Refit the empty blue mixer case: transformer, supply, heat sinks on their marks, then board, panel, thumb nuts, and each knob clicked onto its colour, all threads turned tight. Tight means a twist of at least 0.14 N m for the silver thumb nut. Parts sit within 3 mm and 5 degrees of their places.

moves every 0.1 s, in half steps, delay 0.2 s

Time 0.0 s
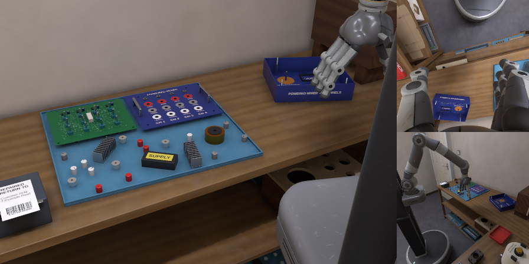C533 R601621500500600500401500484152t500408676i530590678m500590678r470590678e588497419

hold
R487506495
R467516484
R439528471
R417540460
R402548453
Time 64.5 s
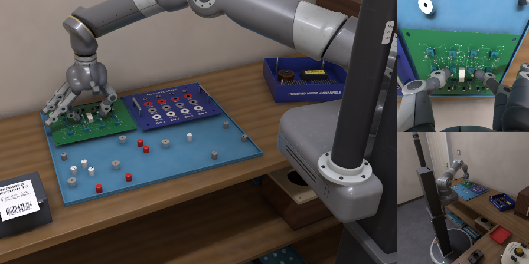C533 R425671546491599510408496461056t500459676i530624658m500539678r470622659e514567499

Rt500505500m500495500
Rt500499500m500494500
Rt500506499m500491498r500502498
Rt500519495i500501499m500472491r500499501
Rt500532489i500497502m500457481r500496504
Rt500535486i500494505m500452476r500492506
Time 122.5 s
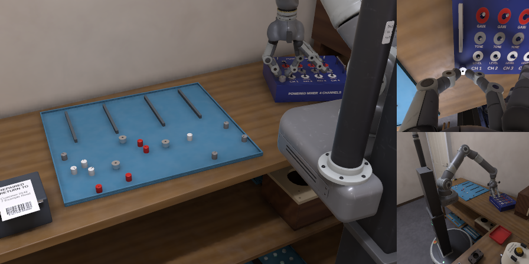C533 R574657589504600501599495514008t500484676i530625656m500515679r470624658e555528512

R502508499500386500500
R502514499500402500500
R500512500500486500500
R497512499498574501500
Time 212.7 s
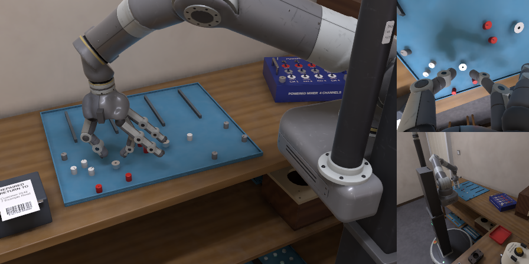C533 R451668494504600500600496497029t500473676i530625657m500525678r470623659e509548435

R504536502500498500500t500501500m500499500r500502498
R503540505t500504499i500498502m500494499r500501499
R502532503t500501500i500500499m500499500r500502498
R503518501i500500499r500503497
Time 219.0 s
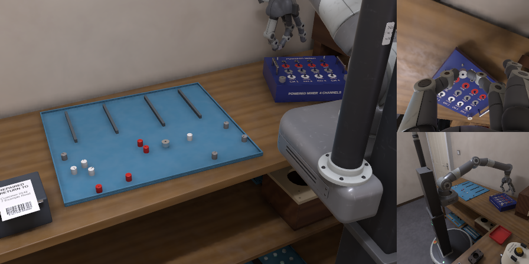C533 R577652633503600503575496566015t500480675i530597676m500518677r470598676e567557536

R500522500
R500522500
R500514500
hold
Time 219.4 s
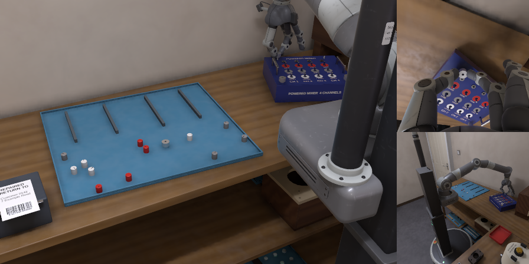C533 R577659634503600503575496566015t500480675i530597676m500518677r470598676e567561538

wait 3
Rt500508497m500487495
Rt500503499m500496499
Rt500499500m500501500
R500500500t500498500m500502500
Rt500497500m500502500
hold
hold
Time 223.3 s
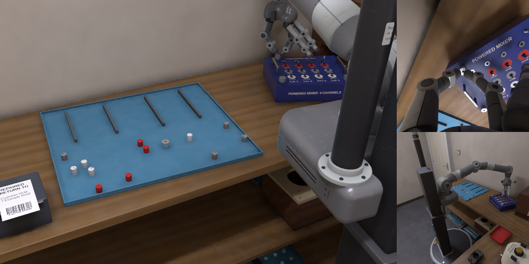C533 R577657634504600498579496439005t500483676i530625657m500512677r470625657e563569539

R499496498498448501500m500513505
R501494497500406500500
R501496497500396500500m500500499e497472492
R496496498500396500500m500493497
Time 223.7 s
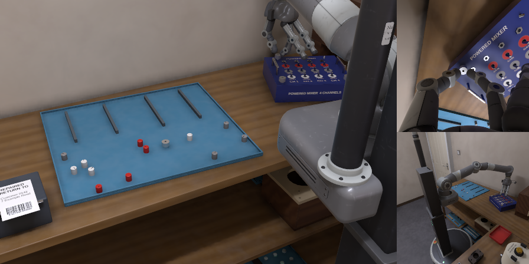C533 R578656634503600497578496438015t500483676i530625657m500522681r470625657e564570539

R497498499500396500500m500492497
R502500499500396500500
R502498499500396500500
R502500499500398500500e512474492
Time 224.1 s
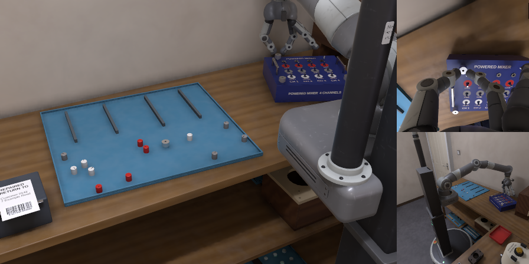C533 R577656634504600501599496514010t500483676i530625657m500516679r470625657e564564538

R502500499500398500500
R502500499500396500500
R502506499500396500500
R502512499500398500500
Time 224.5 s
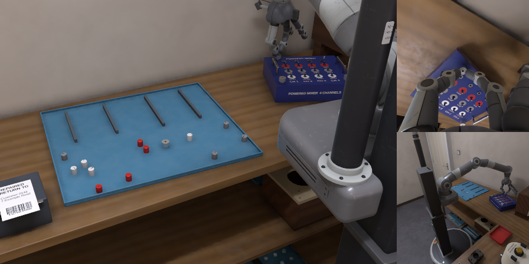C533 R577656634503600504558496581009t500483676i530625657m500515679r470625657e567558537

R502514499500454500500
R500508500500538500500
R497508499498590501500
R498508501498606501500
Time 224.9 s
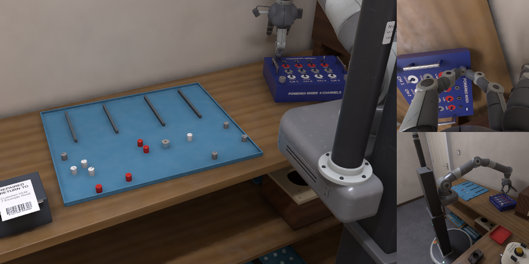C533 R578658633500600505514495599008t500483676i530625657m500515678r470625657e573555537

R500508500500608500500m500499500
R500508500500608500500
R500506500500608500500e472536505
R500506500500608500500
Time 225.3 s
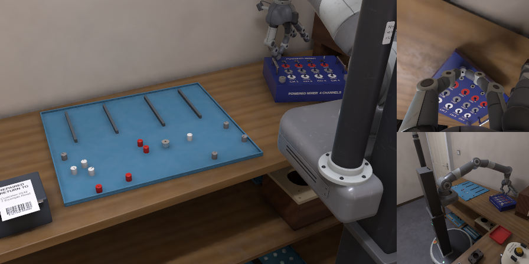C533 R577658634503600503580496560009t500483676i530625657m500515678r470625657e567559537

R498506501499606498500
R498508501498606501500
R498508501498606501500t500500499
R500506500500606500500
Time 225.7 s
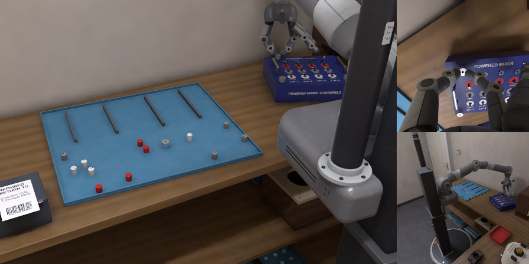C533 R578658634504600500599496484009t500483676i530625657m500515678r470625657e563566538

R498506501500606500500m500498499
R498500501500566500500t500501500
R498492501500482500500t500499500
R497486499500420500500t500503499i500498502m500493498r500498502
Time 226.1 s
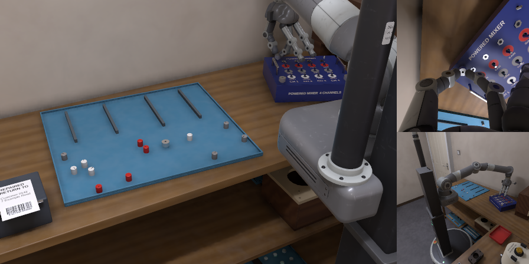C533 R578658634503600497560496420009t500483675i530625657m500515678r470625657e563571539

R498490497500400500500t500504498i500493506m500492497r500493506
R499496498500396500500t500505498i500493506m500493497r500493506
R499500498500396500500t500499501i500502498m500505502r500502498
R499500498500396500500
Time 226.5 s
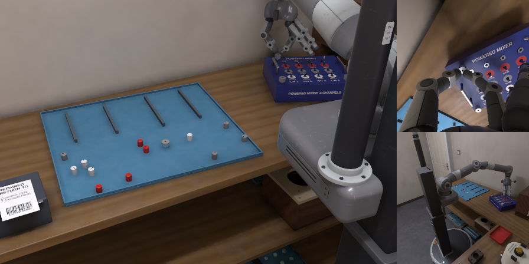C533 R577656634504600499594496466000t500485674i530621660m500508676r470621660e563567539

R499498498500396500500e507476495
R502498499500396500500
R502500499500396500500
R502500499500396500500
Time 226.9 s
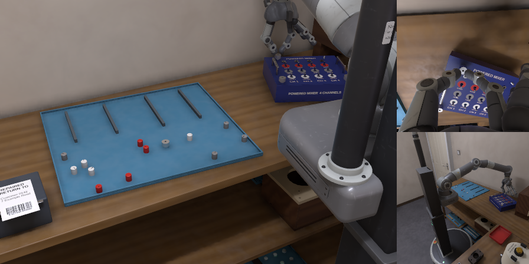C533 R577656634503600502589496545007t500484675i530624657m500514678r470624657e565561537

R502502499500398500500
R502510499500398500500
R500514500500424500500
R500512500500504500500
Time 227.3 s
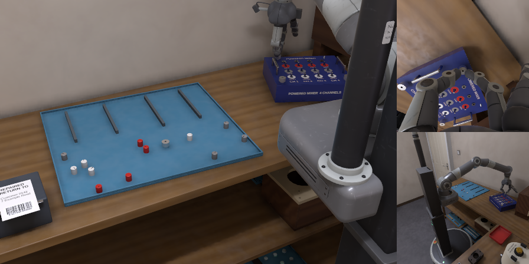C533 R578656633501600504530496595007t500484675i530625657m500514678r470624657e570556537

R499508498500574500500
R499508498500602500500
R500508500498608501500
R498508501498608501500m500501501
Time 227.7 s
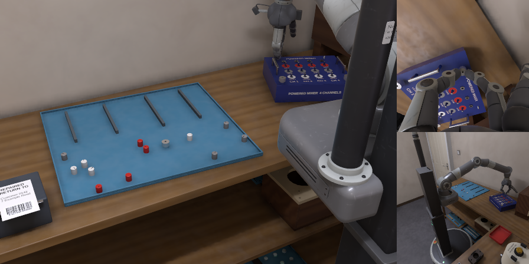C533 R578658634502600505542495590007t500484676i530625657m500514678r470624657e571556537

R498508501499608498500t500499501e472536502
R497508499500608500500e476534504
R498508501500606500500m500502501e485534506
R500508500498606501500e491538508
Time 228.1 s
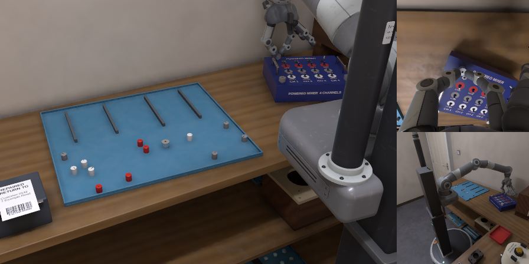C533 R578658634504600502595495531008t500483676i530625657m500514678r470624657e565562538

R498508501498606501500
R498508501500606500500
R500506500500606500500
R500504500500592500500m500501501
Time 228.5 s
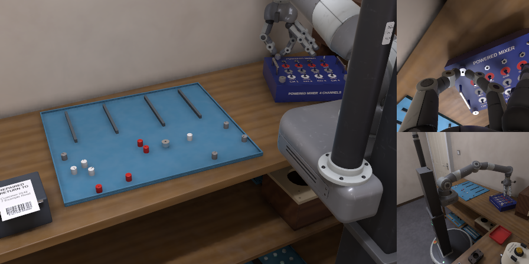C533 R578658634504600498588496453009t500483676i530625657m500515678r470624657e563569539

R497498499500518500500t500501499
R497490499500438500500
R497490499500404500500
R499494498500396500500m500499500
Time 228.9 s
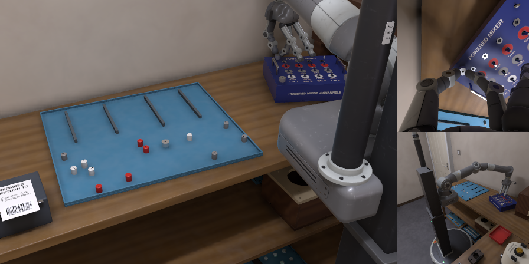C533 R577657634503600497568496427009t500483676i530625657m500515678r470624657e563571539

R499498498500396500500
R499498498500396500500
R501498497500396500500e504476495
R502498499500398500500
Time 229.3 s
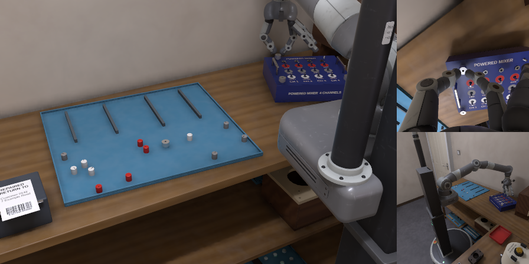C533 R577656634504600500600496498008t500484675i530625657m500515679r470624657e564565538

R500500500500398500500
R502500499500396500500
R502500499500396500500
R503508498500396500500
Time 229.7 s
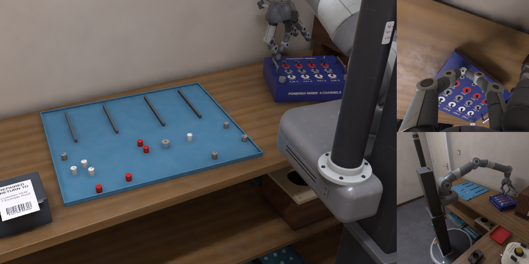C533 R577656634503600503571496571008t500484675i530625657m500515679r470624657e566560537

R502514499500400500500
R500510500500434500500
R500506500500476500500
Rt500499501
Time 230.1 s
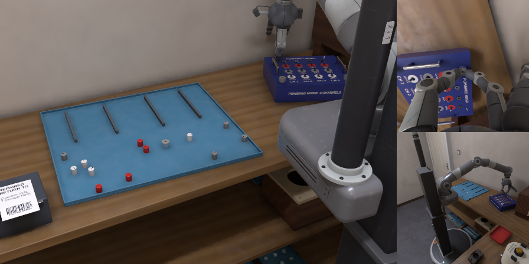C533 R578658634500600504502496600007t500484675i530625657m500514678r470624657e572556537

hold
R499504498500504500500
R499506498500538500500m500500499
R499510498498580501500
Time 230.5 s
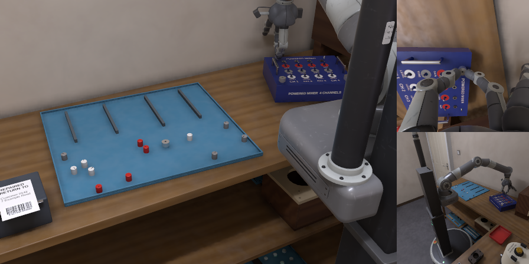C533 R578658634500600505497495600008t500483676i530625657m500514678r470624657e573555538

R497510499498602501500
R497510499500608500500
R498510501500608500500
R498510501500608500500m500499501
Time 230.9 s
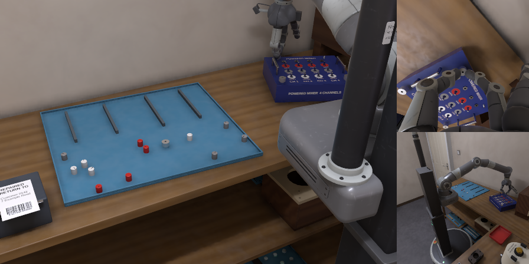C533 R578658633502600504553496584009t500483676i530625657m500515677r470624657e570557537

R498508501498606501500
R498510501498606501500
R498510501500606500500e481540508
R498510501499606498500
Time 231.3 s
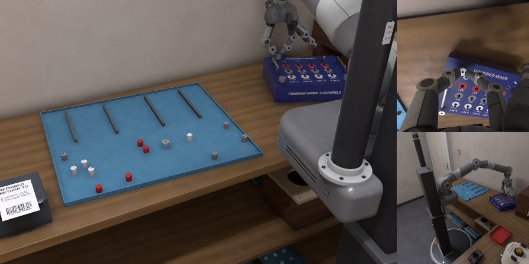C533 R578658634504600501598496520009t500483676i530625657m500515678r470624657e565563538

R498510501499606498500
R499508503500608500500
R499508503500606500500
R500502500498550501500
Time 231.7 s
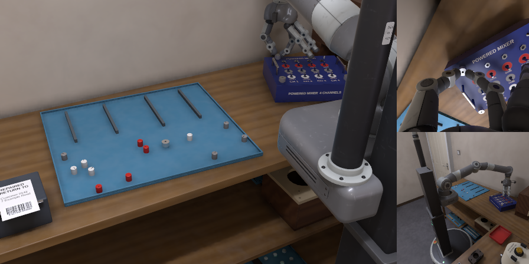C533 R578658634504600498582496443009t500483676i530625657m500515678r470624657e563570539

R497494499498464501500m500498500
R497490499500412500500
R499492498501398502500t500501500
R499496498501396502500m500501500
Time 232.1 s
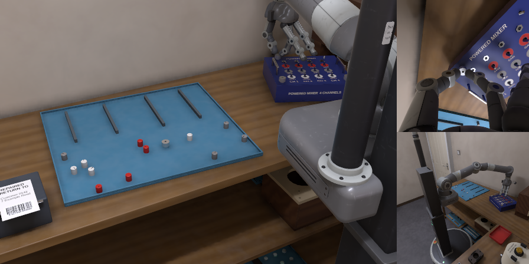C533 R578657634503600497576495435009t500483676i530625657m500514678r470624657e563571540

R499500498500396500500m500501500
R499500498500396500500
R501498497502398499500e504472495
R503498498502398499500
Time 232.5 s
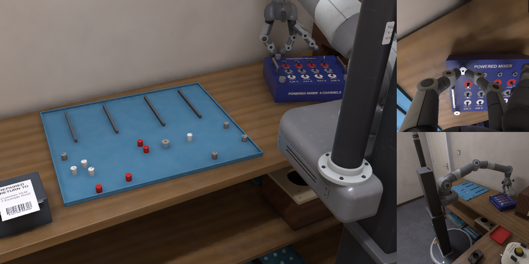C533 R577657634504600500599496510008t500483676i530625657m500514678r470624657e564565538

R500498500500396500500
R500500500500396500500
R502506499500396500500
R502512499500398500500
